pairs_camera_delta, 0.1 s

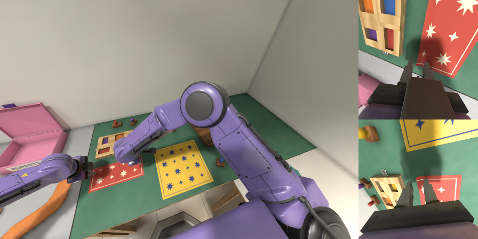R -215 193 625, -11 40 91, 29 89 -35, 29. L -425 242 578, -11 40 91, 29 89 -36, 29. Base. Camera 618, 0 -70 -72

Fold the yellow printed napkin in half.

R: position x=+25 y=-34 z=-33 rotation rx=-1.0 ry=+0.2 rz=-0.2 grip=+4 | L: position x=+24 y=-33 z=-33 rotation rx=-1.3 ry=+0.2 rz=-0.2 grip=+4 | base forward=+0 left=+0 turn_left=+0.0
